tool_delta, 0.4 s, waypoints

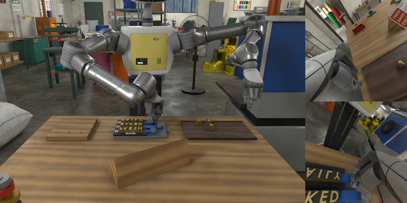R 3 441 975, 1 100 2, 43 -2 90, 16, tips 16 34 133, 24 66 135, 6 66 135, -12 47 60. L 419 346 948, -1 100 0, -6 0 100, 14, tips 15 -29 134, 16 -73 136, 7 -47 80, -11 -43 71. Base. Camera 478, 0 34 94, 100 0 0

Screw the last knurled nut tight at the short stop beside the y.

R500500500500500504484t502528488i498484494m500487494r500499500 L500500500500500500500t500500500i500500500m500500500r500500500 B500500500
